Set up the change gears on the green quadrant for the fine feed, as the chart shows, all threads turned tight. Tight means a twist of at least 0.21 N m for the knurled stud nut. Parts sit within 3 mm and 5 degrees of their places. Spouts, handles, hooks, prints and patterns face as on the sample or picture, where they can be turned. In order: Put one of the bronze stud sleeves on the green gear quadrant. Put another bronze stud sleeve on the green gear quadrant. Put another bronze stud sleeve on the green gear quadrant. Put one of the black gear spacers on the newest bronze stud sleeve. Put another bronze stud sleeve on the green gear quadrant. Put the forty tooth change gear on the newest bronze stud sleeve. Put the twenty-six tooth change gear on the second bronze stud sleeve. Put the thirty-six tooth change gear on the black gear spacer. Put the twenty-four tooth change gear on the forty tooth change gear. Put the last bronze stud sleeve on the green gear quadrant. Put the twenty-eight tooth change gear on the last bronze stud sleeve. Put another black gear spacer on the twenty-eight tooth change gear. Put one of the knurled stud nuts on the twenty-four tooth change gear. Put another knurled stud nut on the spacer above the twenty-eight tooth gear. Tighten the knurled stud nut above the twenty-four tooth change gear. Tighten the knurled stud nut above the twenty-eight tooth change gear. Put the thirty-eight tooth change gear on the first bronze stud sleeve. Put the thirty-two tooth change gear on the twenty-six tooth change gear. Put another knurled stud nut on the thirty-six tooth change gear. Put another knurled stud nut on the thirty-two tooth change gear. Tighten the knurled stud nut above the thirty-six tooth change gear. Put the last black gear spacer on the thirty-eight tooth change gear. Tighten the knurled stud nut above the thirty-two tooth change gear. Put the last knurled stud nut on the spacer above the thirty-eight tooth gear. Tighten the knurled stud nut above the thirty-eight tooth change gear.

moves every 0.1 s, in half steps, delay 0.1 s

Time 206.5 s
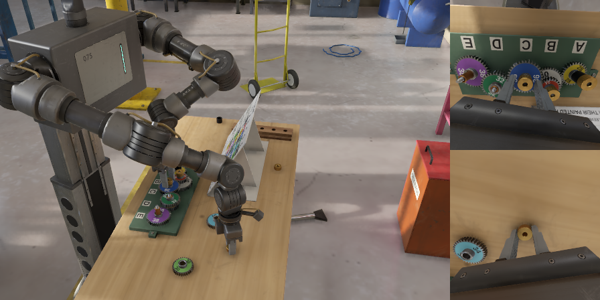C534 R499743470500600500522500403028e447639466 L444727534500600500527500596039e495627548

L500500500498388499500e503506504
L498500499500388500500
L498500499500388500500
L500500500500390500500
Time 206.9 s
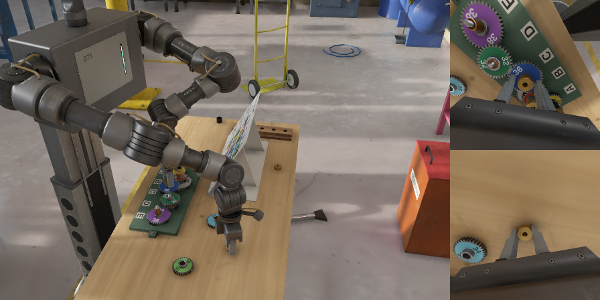C534 R499743470500600500522500403028e447639465 L444727534500600500447500585039e495629549

L502500501500388500500
L500498500500388500500
L499500502500388500500
L500500500500388500500
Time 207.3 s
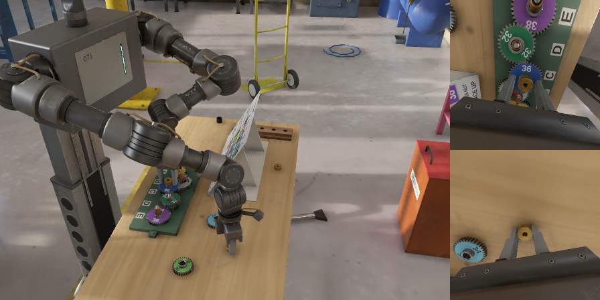C534 R499743470500600500522500402028e447639465 L444727534500600500402500518039e496633551

L500500500498388499500e499496497
L500500500500388500500e495482488
L500500500500388500500
L500498500500388500500
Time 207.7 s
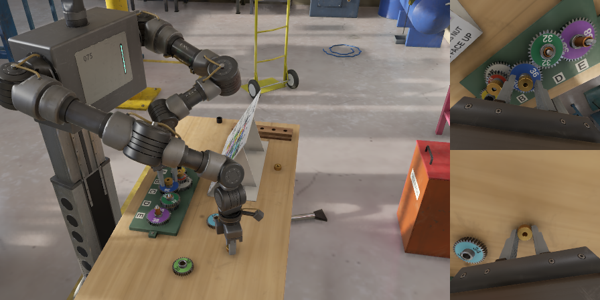C534 R499743470500600500522500402028e447639465 L444727534500600500421500439039e496632551

L499500502500388500500e501506503
L500500500500388500500
L500500500500388500500e496488491
L500500500500388500500
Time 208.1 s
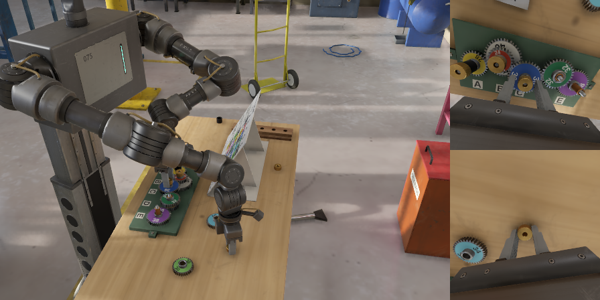C534 R499743470500600500522500402028e447639465 L444727534500600500493500400039e496634552

L498498499500390500500e499496497
L500500500500390500500
R500500500 L500500500500390500500
L500500500500388500500e499498497
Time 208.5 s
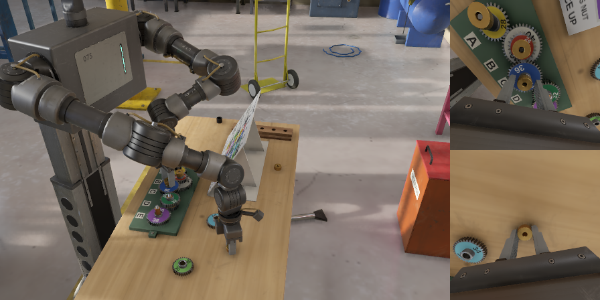C534 R499743469500600500522500402028e447639466 L444727534500600500569500427039e496633551

L500498500500386500500e499482490
L500498500500388500500
L498500499500414500500
L499502502500458500500
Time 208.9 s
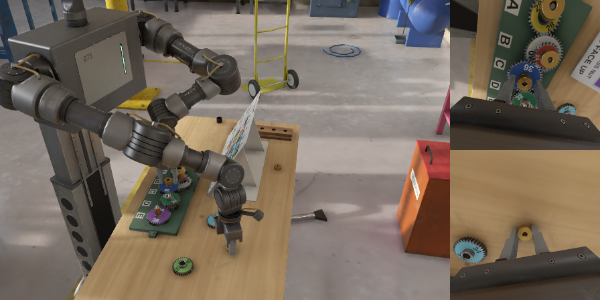C534 R499743469500600500522500403028e447639466 L444727534500600500600500502039e496632551

hold
hold
L500498500500500500500
hold
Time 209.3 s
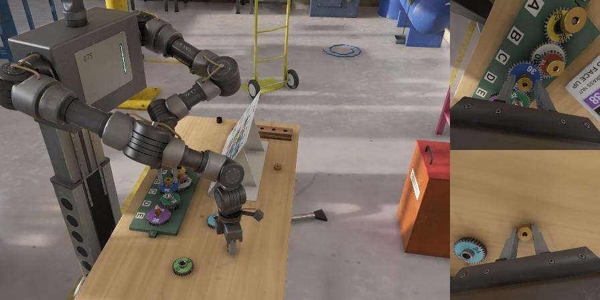C534 R499743469500600500522500402028e447639466 L444727534500600500598500521039e496633551

hold
L500500500500500500461
hold
hold
hold
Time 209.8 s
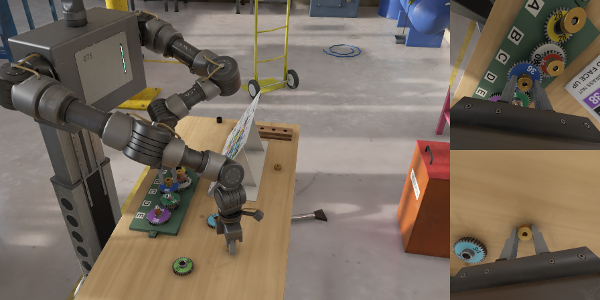C534 R499743469500600500522500402028e447639466 L444727534500600500598500521029e496633551

hold
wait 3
L500500500500546500500
L500500500500594500500e499488493
L500500500500610500500
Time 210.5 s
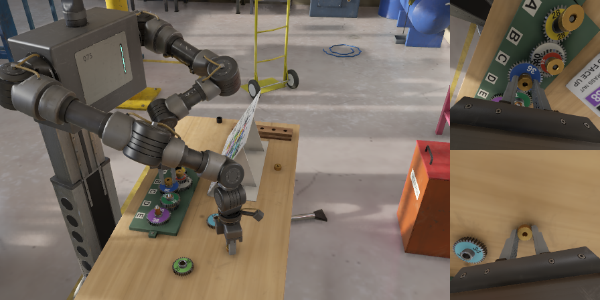C534 R499743469500600500522500403028e447639466 L444727534500600500600500508028e496633551

L500500500500612500500
L500500500500612500500e498484492
L500500500500610500500
L500500500500610500500
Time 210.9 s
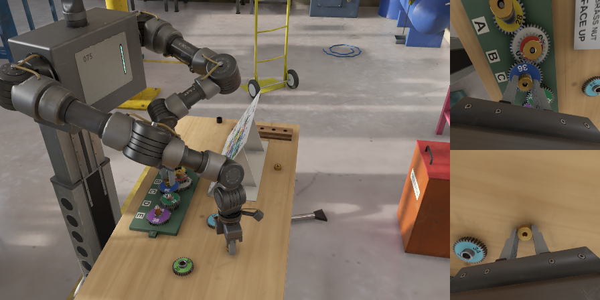C534 R499743469500600500522500402028e447639465 L444727534500600500573500432028e496630550

L500500500500612500500
L500500500500612500500e494486490
L500500500500612500500
L500500500501612498500
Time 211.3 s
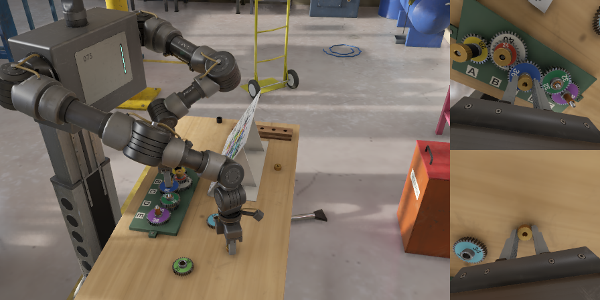C534 R499743470500600500522500402028e447639465 L444727534500600500499500400028e495627548

L500500500501612498500e501510503
L501500498500612500500
L501500498500610500500
L501500498500612500500
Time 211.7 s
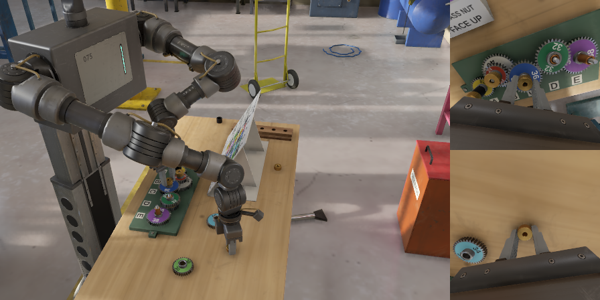C534 R499743470500600500522500403028e447639465 L444727534500600500425500434028e495628548

L501500498500612500500
L501500498500610500500e502508505
L500500500500610500500
L500500500500610500500
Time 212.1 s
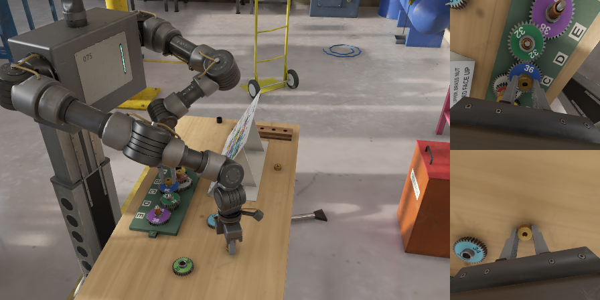C534 R499743469500600500522500402028e447639465 L444727534500600500401500511028e495627548

L500500500500610500500
L500500500500614500500e499504502
L500500500500612500500
L500500500500612500500e498502499
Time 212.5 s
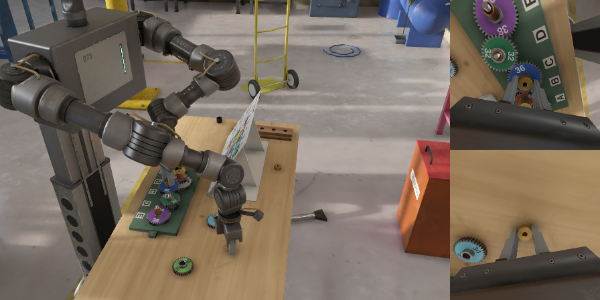C534 R499743469500600500522500403028e447639465 L444727534500600500450500586028e495627548

L500500500500614500500
L500500500500612500500
L500502500500612500500
L500502500500612500500
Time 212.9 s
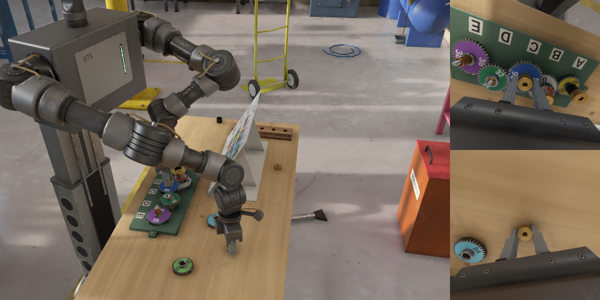C534 R499743469500600500522500403028e447639465 L444727534500600500520500598028e495626547

L500502500500604500500
L500500500500566500500
L500500500500524500500
hold
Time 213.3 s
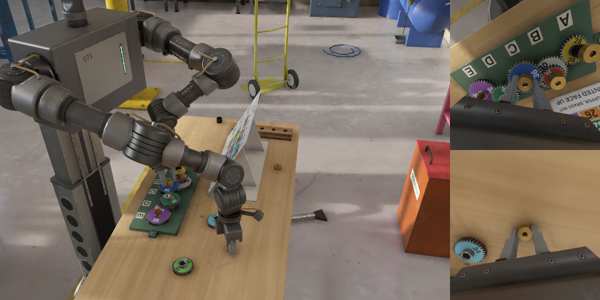C534 R499743469500600500522500403028e447639465 L444727534500600500578500562028e494624546

hold
L500500500500500500511
hold
hold
hold
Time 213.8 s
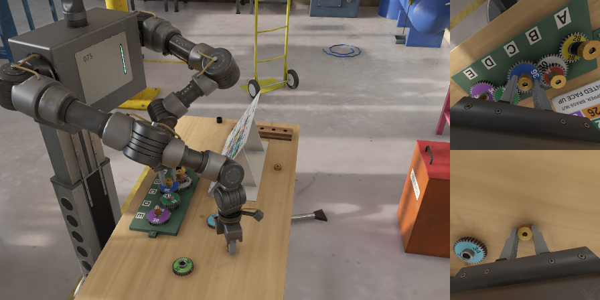C534 R499743469500600500522500402028e447639465 L444727534500600500579500561038e494624546

L500500500500474500500e500500500
L500500500500430500500
L500500500500400500500
L500500500500390500500
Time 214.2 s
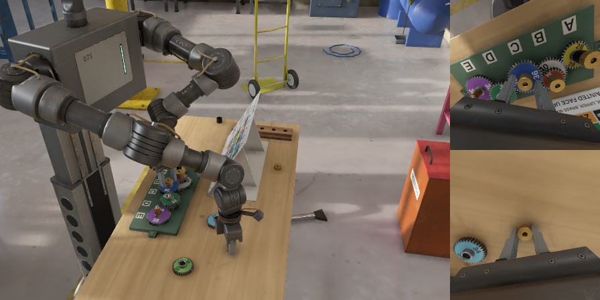C534 R499743469500600500522500402028e447639465 L444727534500600500555500584039e494626547

L500500500500388500500e503510506
L500500500500388500500
L500500500500388500500
L500500500500390500500
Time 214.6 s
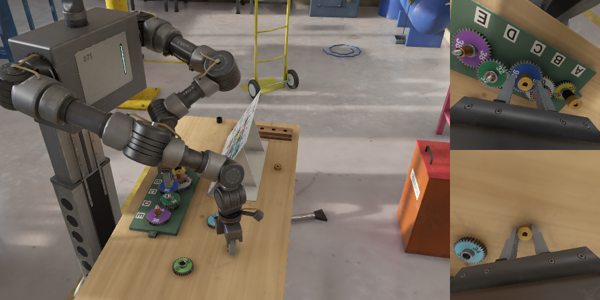C534 R499743469500600500522500402028e447639465 L444727534500600500485500599039e495627548

L500500500500390500500
L500500500500386500500e500508504
L500500500500386500500
L500500500500388500500
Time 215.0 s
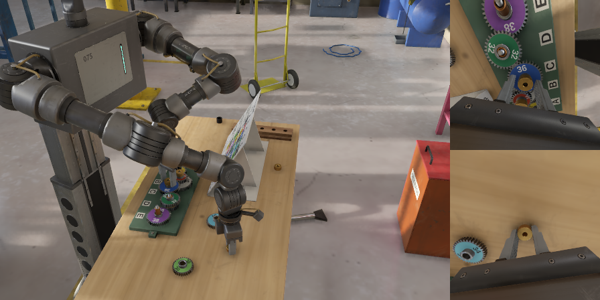C534 R499743469500600500522500402028e447639466 L444727534500600500411500546039e496631550

L499500502501388498500
L499500502501390498500
L500500500498388499500
L499500497498386499500e501506503
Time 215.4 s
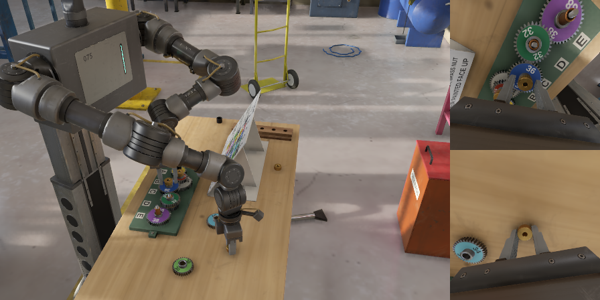C534 R499743469500600500522500403028e447639465 L444727534500600500403500476039e496633552

L500500500500388500500e497484489
L500500500500390500500
L500500500500388500500e500500500
L499500502500388500500
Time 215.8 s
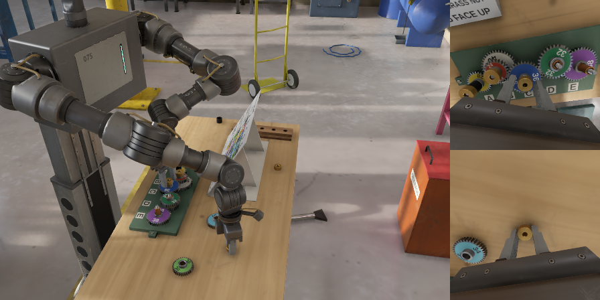C534 R499743469500600500522500403028e447639465 L444727534500600500453500411039e496633551

L500500500500388500500
L500500500500388500500e499496497
L500500500500386500500e499482490
L500500500500388500500
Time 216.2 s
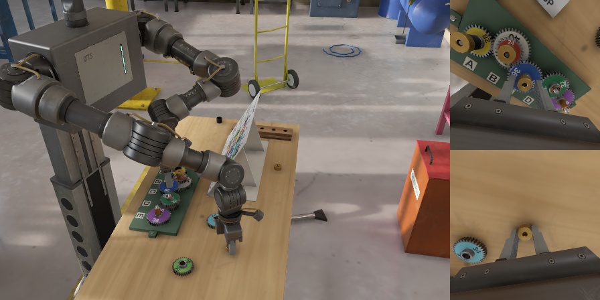C534 R499743469500600500522500402028e447639465 L444727534500600500535500406039e496634552

L498500499500388500500
L500500500500390500500
L500500500500388500500e501506503
L499500502500388500500e497484489
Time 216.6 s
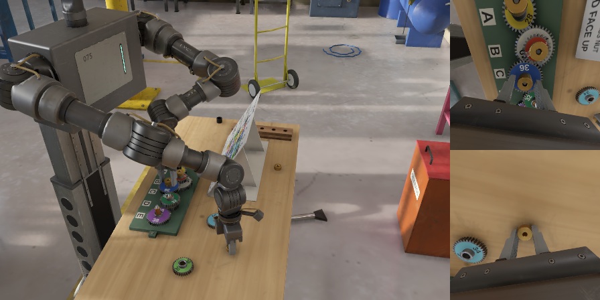C534 R499743469500600500522500403028e447639465 L444727534500600500593500463039e496635552

L500498500500412500500
L500498500500458500500
hold
L500500500
